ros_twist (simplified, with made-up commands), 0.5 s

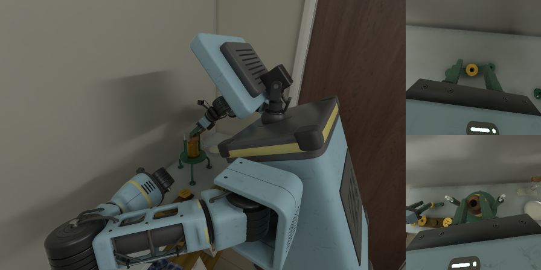R 517 -94 256, 67 22 -71, 31 -95 -1, 28. L 520 222 66, 65 -4 -76, -7 -100 -1, 48. Base. Camera -58 530 636, 58 -70 -43, -78 -63 -3

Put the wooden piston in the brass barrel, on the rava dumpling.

right_twist: {linear: {x: 0.020, y: 0.001, z: -0.039}, angular: {x: 0.00, y: 0.00, z: 0.00}}
right_gripper: {position: 0.023}
left_twist: {linear: {x: 0.000, y: 0.000, z: 0.000}, angular: {x: 0.00, y: 0.00, z: 0.00}}
left_gripper: {position: 0.048}
cmd_vel: {linear: {x: 0.000, y: 0.000}, angular: {z: 0.000}}
